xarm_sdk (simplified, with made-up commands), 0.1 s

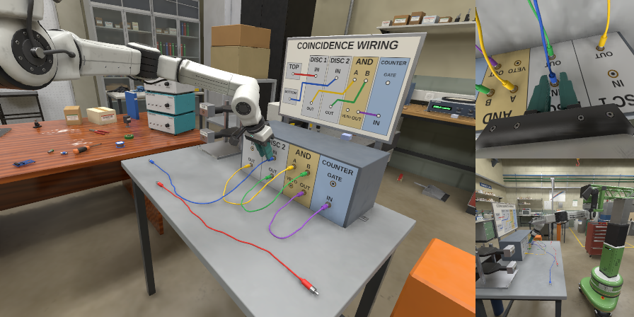R 917 -205 150, 49 -16 -86, 30 95 0, 20. Base. Camera 186 -531 457, 79 48 -39, 54 -84 5
arm.set_servo_cartesian([917.1, -204.7, 150.4, -180.0, 31.2, 162.5])
arm.set_gripper_position(178)
base.move(0.0, 0.0, 0.0)

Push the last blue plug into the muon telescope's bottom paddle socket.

arm.set_servo_cartesian([888.6, -164.0, 163.0, -180.0, 31.1, 169.5])
arm.set_gripper_position(205)
